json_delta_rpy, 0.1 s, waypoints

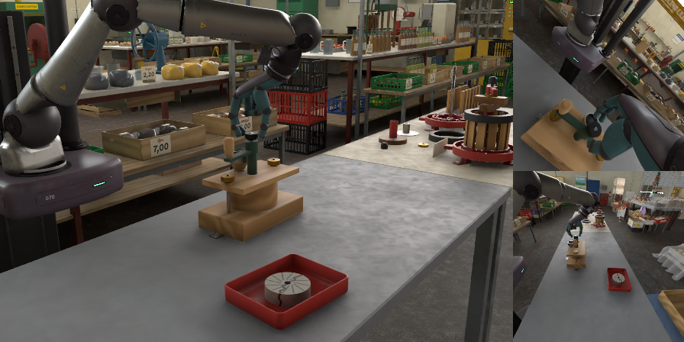R 425 303 206, 0 0 -100, -99 -15 0, 38, tips 15 20 124, 24 74 126, 7 74 126, -10 40 66, -22 39 59. Base. Camera 1155 -554 446, -62 74 -28, 77 64 -1

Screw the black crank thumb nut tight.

{"arm": {"position": {"x": -0.8, "y": 1.2, "z": -0.5}, "rotation": {"roll": -0.3, "pitch": -0.1, "yaw": -0.1}, "grip": 0.41, "thumb": {"thumb_x": 0.2, "thumb_y": -0.7, "thumb_z": 0.0}, "index": {"index_x": 0.5, "index_y": 0.7, "index_z": 0.0}, "middle": {"middle_x": -0.1, "middle_y": 0.9, "middle_z": 0.0}, "ring": {"ring_x": -0.1, "ring_y": 0.1, "ring_z": -0.6}, "little": {"little_x": 0.2, "little_y": 0.0, "little_z": 0.1}}, "base": {"forward": 0.2, "left": 0.3, "turn_left": 0.0}}
